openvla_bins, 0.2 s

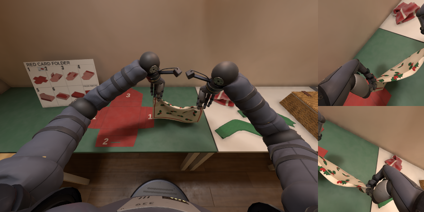R 199 -1 530, -10 82 57, 28 -53 80, 0, tips 15 34 122, 21 46 124, 6 44 124, -12 46 122, -28 49 109. L 2 -45 568, -4 83 55, -28 52 -81, 0, tips 16 -31 123, 21 -45 124, 7 -44 124, -12 -47 122, -28 -49 109. Base. Camera 581, 0 -66 -75

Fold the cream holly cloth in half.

115 145 112 120 143 151 0 128 128 128 128 128 128 128 128 128 128 128 128 128 128 128 124 129 127 119 143 151 0 128 128 128 128 128 128 128 128 128 128 128 128 128 128 128 128 128 128
